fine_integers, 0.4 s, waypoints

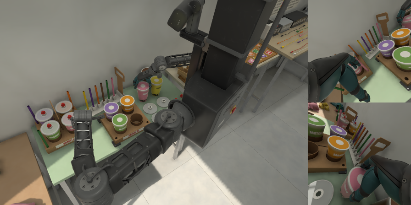R 509 -125 131, -1 1 -100, 77 64 0, 83, tips 16 -1 125, 21 100 126, 4 96 126, -13 94 122. L 451 363 223, 0 0 -100, -94 34 0, 89, tips 14 5 124, 24 -98 126, 6 -99 125, -10 -40 66. Base. Camera -206 662 1151, 41 -53 -74, -75 -66 6
50859,-12494,13071,-13329,-28348,-21,8346,1551,-52,12499,2118,10026,12601,408,9562,12550,-1269,9424,12175,45085,36343,22257,-18072,25677,33,8880,1447,519,12428,2394,-9836,12566,612,-9886,12525,-994,-4001,6593,0,0,0

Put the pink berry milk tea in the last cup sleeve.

50902,-12488,13792,-13331,-28351,-21,6703,1651,3548,12299,2018,8026,12901,408,8062,12450,-1176,8819,12169,45101,36364,22267,-18071,25676,34,8876,1462,545,12424,2393,-9840,12564,608,-9895,12522,-995,-4054,6539,3,-4,2
